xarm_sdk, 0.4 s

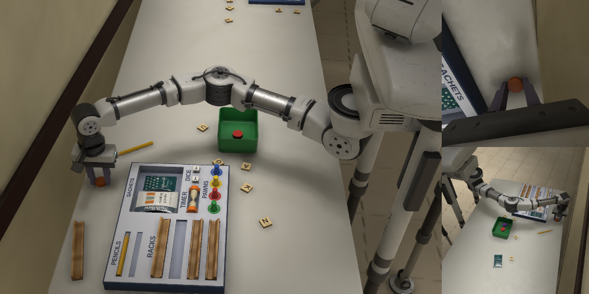R 895 1 15, 0 0 -100, 100 -1 0, 31. Base. Camera 532 954 1056, 2 -73 -69, -100 -3 1
arm.set_servo_cartesian([894.7, 0.6, 15.1, -180.0, 0.2, 89.3])
arm.set_gripper_position(238)
base.move(0.0, 0.0, 0.0)

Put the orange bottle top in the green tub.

arm.set_servo_cartesian([876.1, -11.5, 56.5, -180.0, 0.2, 89.3])
arm.set_gripper_position(215)
base.move(-0.1, -0.1, 0.0)
